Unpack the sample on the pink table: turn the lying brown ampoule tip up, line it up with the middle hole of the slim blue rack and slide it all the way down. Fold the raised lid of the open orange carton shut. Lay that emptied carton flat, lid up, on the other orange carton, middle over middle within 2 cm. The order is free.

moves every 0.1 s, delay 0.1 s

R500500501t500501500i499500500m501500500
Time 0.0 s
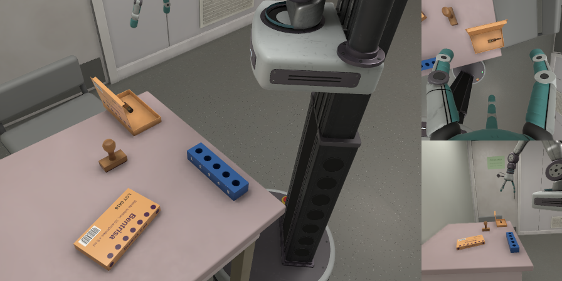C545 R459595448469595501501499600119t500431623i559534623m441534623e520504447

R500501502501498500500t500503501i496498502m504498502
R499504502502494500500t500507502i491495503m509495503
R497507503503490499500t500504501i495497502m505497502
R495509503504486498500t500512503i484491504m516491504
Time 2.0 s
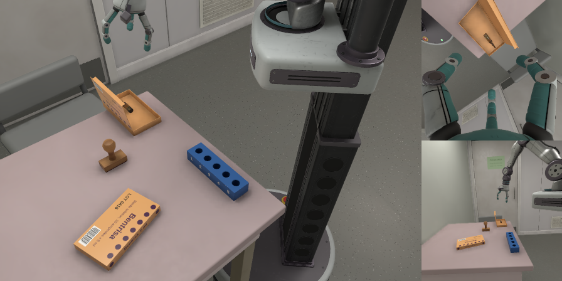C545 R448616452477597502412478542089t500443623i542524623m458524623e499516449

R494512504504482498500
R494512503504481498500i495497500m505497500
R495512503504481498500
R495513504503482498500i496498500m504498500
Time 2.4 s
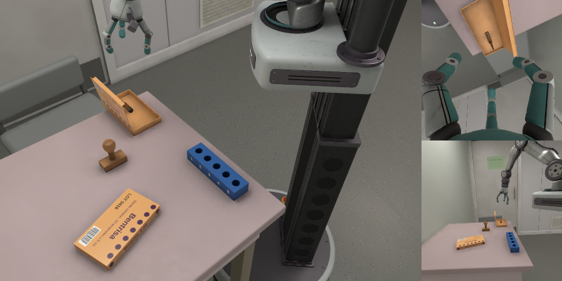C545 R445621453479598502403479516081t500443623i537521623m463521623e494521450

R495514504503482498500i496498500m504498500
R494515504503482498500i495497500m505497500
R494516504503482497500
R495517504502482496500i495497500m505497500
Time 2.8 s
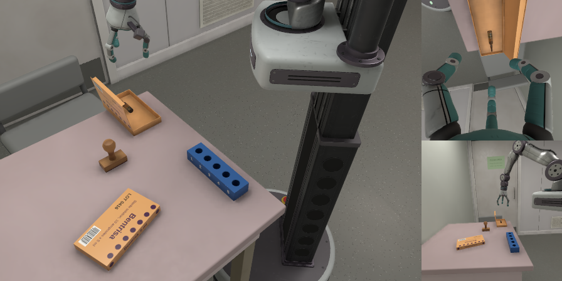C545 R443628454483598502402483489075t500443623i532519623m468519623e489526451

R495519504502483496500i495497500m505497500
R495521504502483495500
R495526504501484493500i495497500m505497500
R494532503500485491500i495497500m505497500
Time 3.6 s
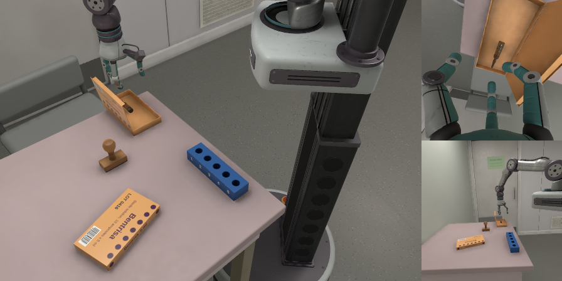C545 R438652456506600499414505449058t500443623i522513623m478513623e476551453

R500511501499498497500t500516500i499500500m501500500
Rt500511500
Rt500512500
Rt500512500
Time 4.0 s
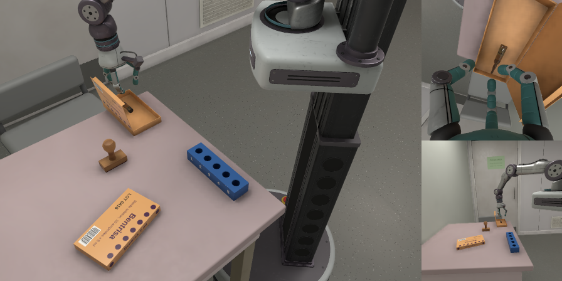C545 R438656457511599499416509447037t500465623i517510622m483510622e474560453

R501500501t500506499i494496498m506496498
Rt500515494i479488489m521488489
Rt500505498i496497498m504497498
R502499501t500500502i508504503m492504503
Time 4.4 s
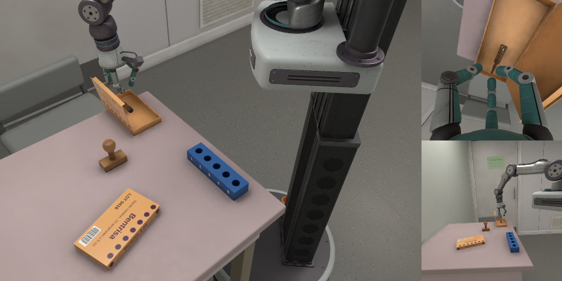C545 R438656457511599499416508447013t500480620i508505618m492505618e474560453

hold
R502499502t500497502
hold
hold
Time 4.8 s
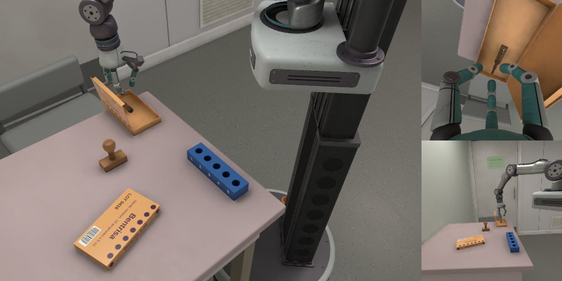C545 R438656457511599499416508447032t500477623i519511623m481511623e474560453

R499505499500499500500
R497511497500498500500
R495519495500498500500
R495523495500498500500
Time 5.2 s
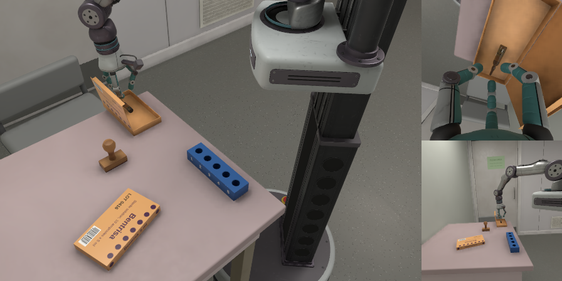C545 R437659456511599499417509445033t500477623i520512623m480512623e473562453

R497521498500498501500
R500515500
R501508501
R501503501500500500500
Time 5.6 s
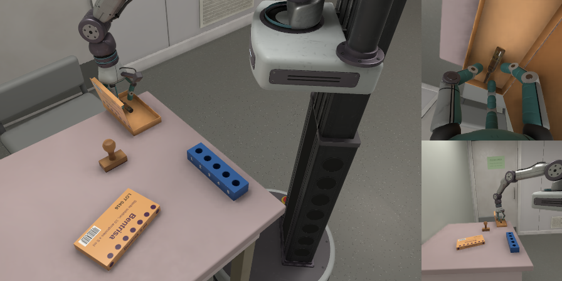C545 R436667455511599499418508444033t500477623i520512623m480512623e472571452

hold
hold
hold
R501501501
R501503501
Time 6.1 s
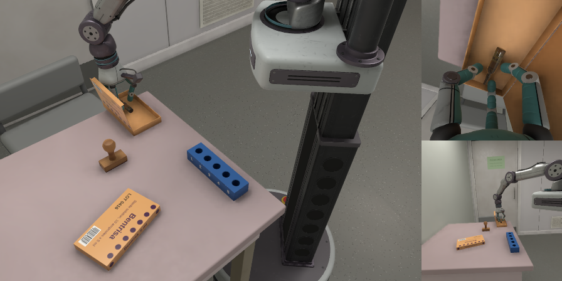C545 R436668455511599499418508444033t500477623i520512623m480512623e472572452

R501505501
R501499501
hold
Rm498501500
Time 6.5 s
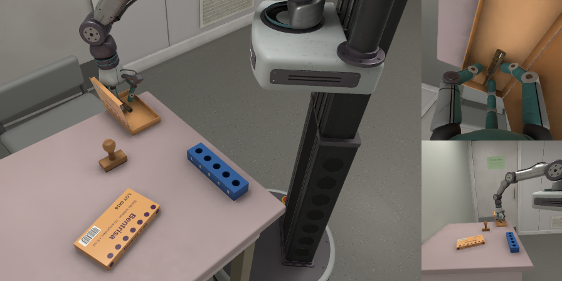C545 R436668455510599499418508444032t500477623i520512623m481511623e472573452

hold
hold
hold
hold
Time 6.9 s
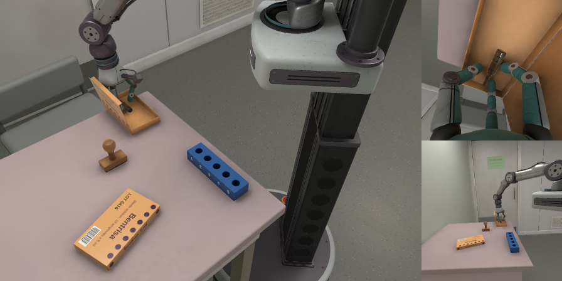C545 R436668455511599499418508444032t500477623i520512623m480511623e472573452

hold
R502498502
hold
Rt500504500i496498500m503498501
Rt500503499i495497498m504498499
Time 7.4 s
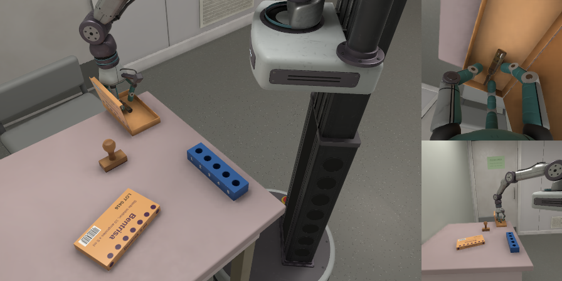C545 R436668455511599499418508444033t500477623i520512623m480512623e472572452

Rt500504499i494496498m506497498
Rt500504499i494497498m505497498
Rt500501501i500500501m501500501
Rt500502500i498499500m502499500
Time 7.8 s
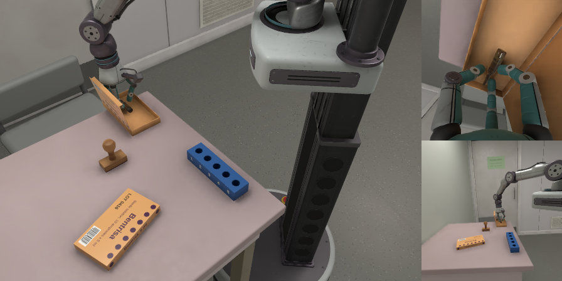C545 R436668455511599499418508444022t500481622i514508622m485509622e472572452

Rt500499501i502501501m498501501
R501500501i502501501
R501501501t500501500i500500501m500500501
Rt500501500i501500501
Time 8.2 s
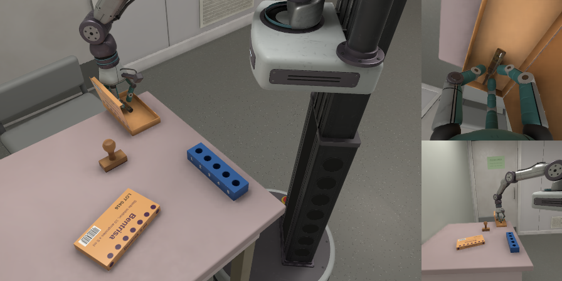C545 R436668455511599499418508444022t500482623i515509623m484509623e472572452

Rt500505500i496498500m504498500
Ri495497500m504497500
Rt500505500m504497500
R501500501t500500499i499500500m504497500
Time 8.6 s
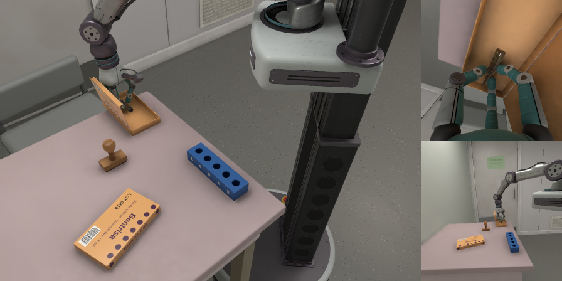C545 R436668455511599499418508444017t500485623i513508624m487508623e472573452

Rt500500499i500500499m505497499
Rm505497499
Rm505497499
Rm505497500
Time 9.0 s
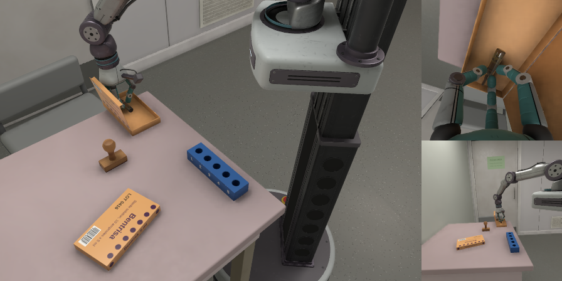C545 R436668455511599499418508444015t500484623i513508623m490506623e472573452

Rt500501500
Rm505497500
Rt500502499i497498499m504498498
Rt500505498i494497498m506496496
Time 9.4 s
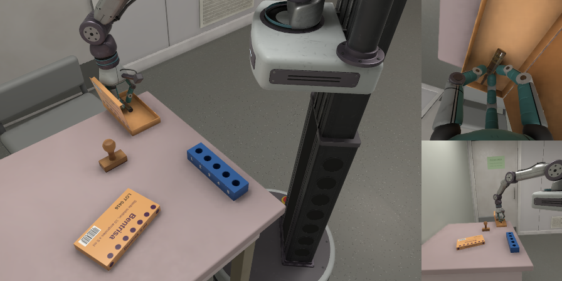C545 R436668455511599499418508444013t500484624i513508623m493504624e472573452

hold
Rt500506498
hold
hold
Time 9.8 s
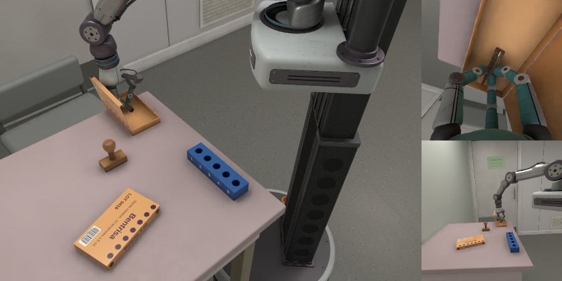C545 R436668455511599499418508444009t500484623i509505622m495503623e472573452

R502495501
R503489502
R504480503500501500500
R507471505500502500500t500505498i499499499m504497498
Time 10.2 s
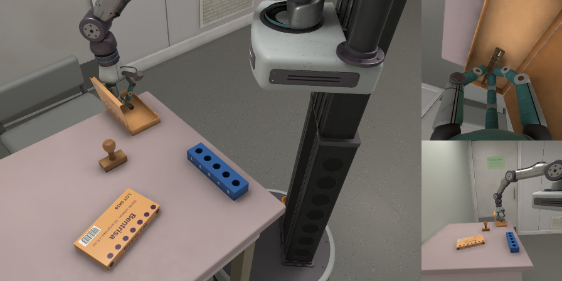C545 R436666455511599499418508444009t500484623i509505622m495503623e472570452

R511460504500504499500m503497498
R516455501501508497500m503497498
R524462490502516493500m503497498
R531475479504522489500m503497498
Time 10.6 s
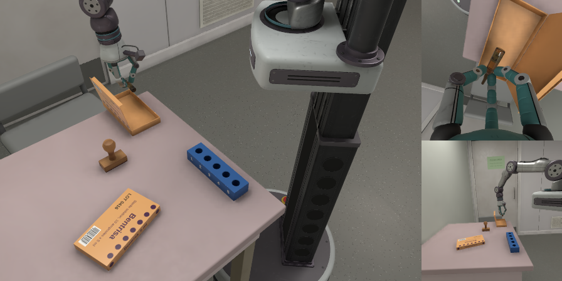C545 R441649456513599499413511452009t500484623i510506622m494503623e475555453

R533487471507526487500m503497498
R533494468509526486500m503497498
R534498467512525486500i499499500m503496498
R534498467514524486500m503496498
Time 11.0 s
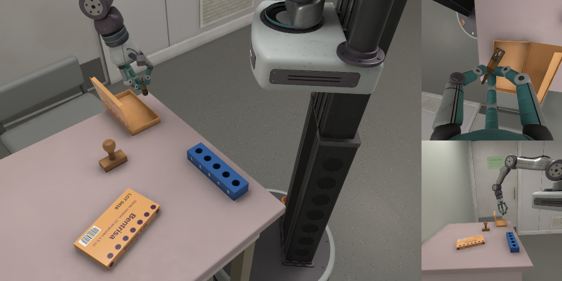C545 R455644443530595501405530487009t500484623i510506622m494503623e477548445

R534498467517523487500m503496498
R534498467519522488500m503496498
R535498467522520490500i499499499m503496498
R535498467524518492500m503496498
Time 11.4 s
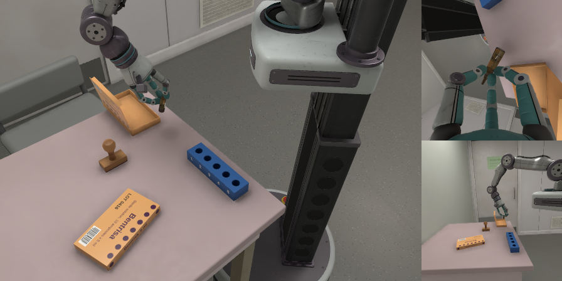C545 R470644428548587511414544527009t500484623i510506622m494503623e477549432

R535499467526515494500m503496498
R534499468528513496500m503496498
R534498468529511499500m503496498
R533499468530508502500m503496498
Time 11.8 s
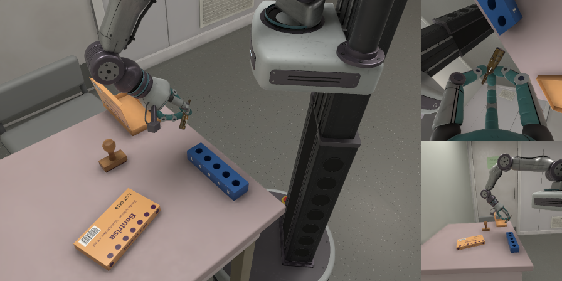C545 R485643413559574531427533559009t500484623i510506622m494503623e482554414

R532502468529505504500i500499500m503496498
R531506470527502505500i500499500m503496498
R526512476521498504500i500499500m503496498
R521518482514496501500i499499500m503496498
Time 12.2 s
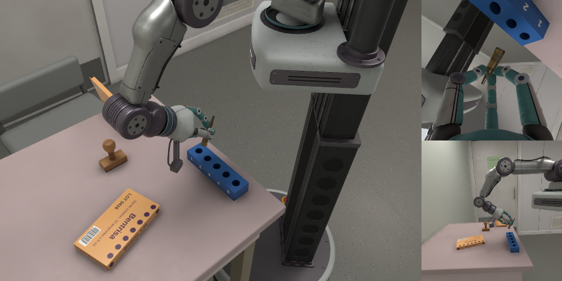C545 R498644399557560556429502571009t500484623i510506622m494503624e492565396

R513518489508495499500m503496498
R507513495503496499500m503496498
R503507500i499499499m503496498
R500502502500500500500i499499499m503496498
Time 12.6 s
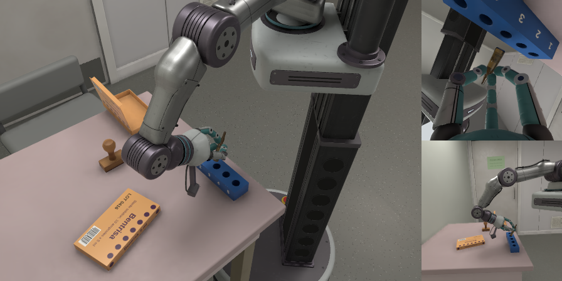C545 R504651394554553565425495566009t500484623i510506623m494503624e499579389

R499500502i499499499m503496498
Rm503496498
R500500502i500499500m502497498
R501503502501500500500i500499500m502497498
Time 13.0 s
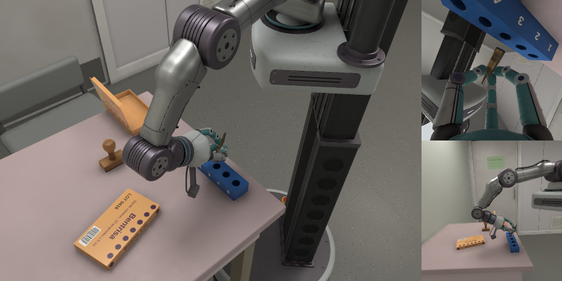C545 R504651394554553565425495566009t500484623i510506622m494503624e499580389

R502507502502500500500i500499500m502497498
R501509502502500500500i500499499m502497498
R501508502t500504498m502497498
R500507502501500500500i500499500m502497499
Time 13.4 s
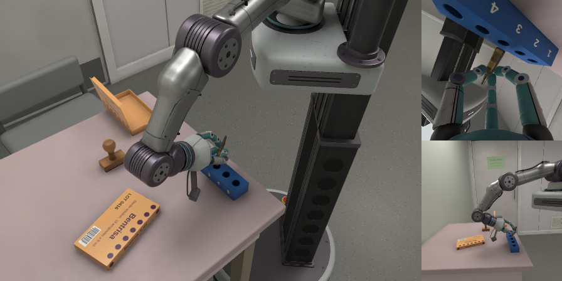C545 R504654394554551566425493566009t500484623i510506622m494503623e500584389

R500506502i501499500m502498498
R500505502i501499500m502498498
R500504502i500499500m502498499
hold
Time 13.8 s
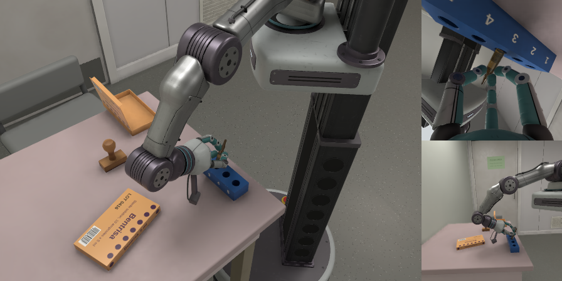C545 R504657394554551567425493566010t500484623i510506622m494503623e500589390

hold
hold
hold
hold
R499499502
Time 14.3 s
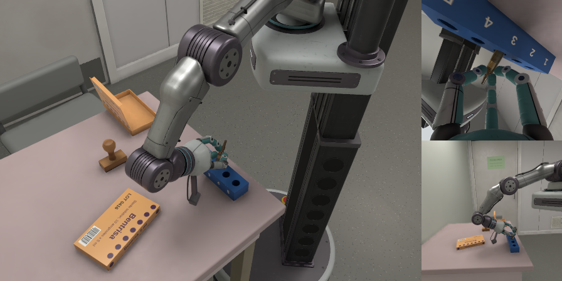C545 R504657394554551567425493566010t500484623i510506622m494503624e500589390

hold
R500499502500500500500
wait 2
Rt500504499i500499500m502498499
R499499501i500499500m502498499
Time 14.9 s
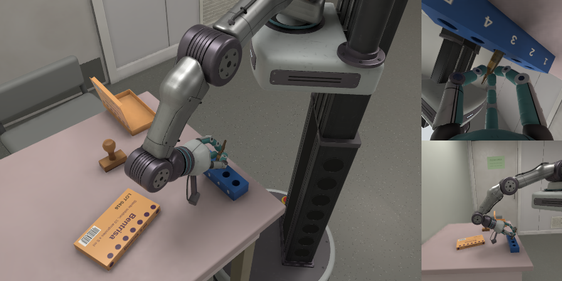C545 R504657394555551567425493566010t500484623i510506623m494503624e500590390

R497499499499500501500i500499500m502498499
R497499498i500499500
R497499498498500501500t500503499i500499500
R497500499498500502500i499500499
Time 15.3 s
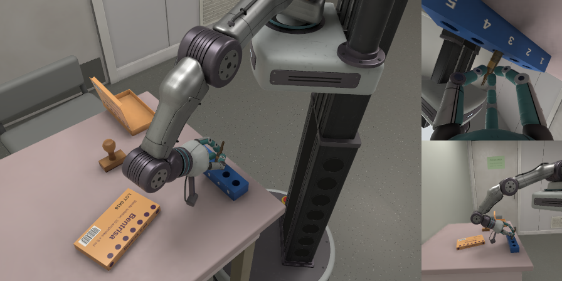C545 R503657393554552566426493566010t500484623i510506623m494504624e500590390

R497500498498500502500m503498498
R497501498498500502500
R498502499497500502500m502499499
R498502500496500503500t500504501i498499502m501499501
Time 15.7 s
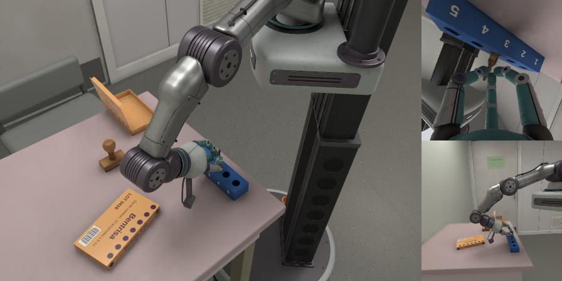C545 R502657392553555564426493567005t500487623i509505622m496502622e500590390

R499503500495500504500
R499503500494500505500t500504500
R500503501494500505500t500506500i495497500
R500503502494500505500i494497499
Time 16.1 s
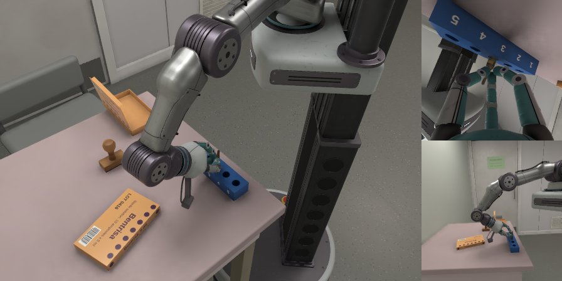C545 R501659391549563560426494567002t500491623i508505624m497502624e499585389

R500499502502500499500t500505500
Rt500502498i496498497m504497497
Rt500501498m505497497
hold
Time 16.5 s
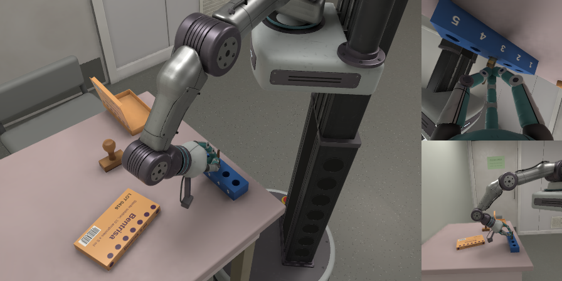C545 R501659391550562560426494567000t500493624i506504624m496502624e499584389

Rt500503499i495497498
hold
R499498500t500506497i492495496m508496495
R497494498499500501500t500510495i488493492m512493492
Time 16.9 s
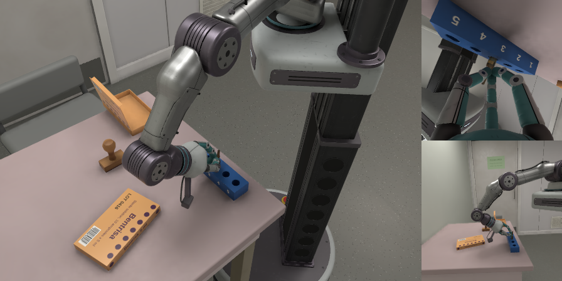C545 R501659391550562560426493567000t500493623i506503624m496502624e499584389

R494488497497500502500t500509496i489493493
R489481496495501503500t500504498i494497496m505497496
R482477502493504505500t500496500i503502499m496502499
R475475514491509507500t500493500i506503500m493504500
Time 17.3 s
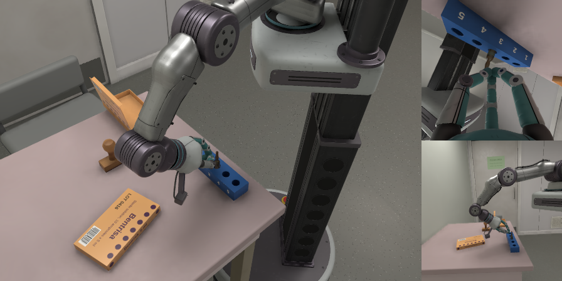C545 R497653388548567556427494569000t500494623i506503623m496503624e498579390

R470474524490513509500t500491500i508504500m491505500
R467473529489514510500
R465475531489514511500t500494500i506504500m493504500
R465479532489514513500
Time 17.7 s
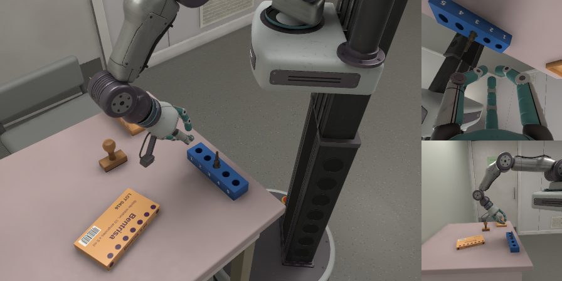C545 R484643398547580536442497581016t500485623i512507623m488507623e490558400

R464484531490514514500t500495500i505503500m495503500
R464489531491513515500
R463492531492512515500t500495500i505503500m496503500
R463494531493511516500
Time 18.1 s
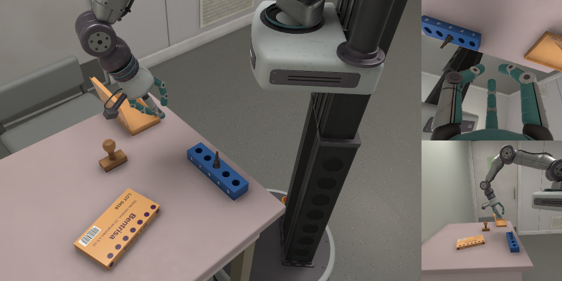C545 R467637411535593515459500591027t500480623i517510623m483510623e485544417

R463496530494511517500t500495500i504503500m496503500
R463497530494510517500
R463497530495508517500t500495500i504502500m496503500
R464497529496507517500t500497500
